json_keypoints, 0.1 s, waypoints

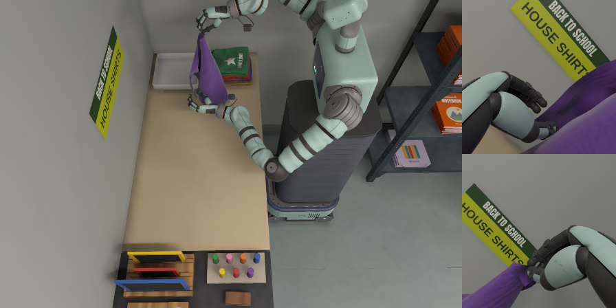R 520 -35 1353, 57 5 -82, 82 8 57, 0, tips 13 35 102, 18 45 104, 3 45 104. L 575 16 1074, 56 -82 12, -82 -57 -1, 23, tips 13 -22 104, 17 -57 105, 4 -58 105. Base. Camera 415 937 2129, 1 -52 -86, -100 1 -1
{"right": {"points": [451.9, -41.4, 1451.8, 511.8, -36.0, 1347.5, 528.2, -34.5, 1358.9], "thumb": [12.8, 34.8, 102.4], "index": [18.2, 45.2, 104.3], "middle": [3.3, 44.6, 103.7]}, "left": {"points": [507.7, 113.8, 1059.9, 557.6, 3.5, 1074.1, 593.2, 28.1, 1074.4], "thumb": [12.6, -21.6, 104.3], "index": [17.5, -57.2, 105.1], "middle": [3.8, -57.8, 104.9]}, "base": [0.0, 0.0, 0.000]}

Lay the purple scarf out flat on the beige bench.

{"right": {"points": [452.2, -40.2, 1452.0, 512.2, -35.5, 1347.7, 528.6, -34.2, 1359.0], "thumb": [14.9, 48.5, 96.4], "index": [17.0, 34.7, 99.4], "middle": [3.6, 41.0, 101.8]}, "left": {"points": [507.6, 113.9, 1060.0, 557.7, 3.7, 1074.2, 592.9, 28.0, 1074.4], "thumb": [12.4, -21.9, 104.7], "index": [17.4, -57.3, 105.1], "middle": [3.8, -58.0, 104.9]}, "base": [0.0, -0.2, 0.001]}
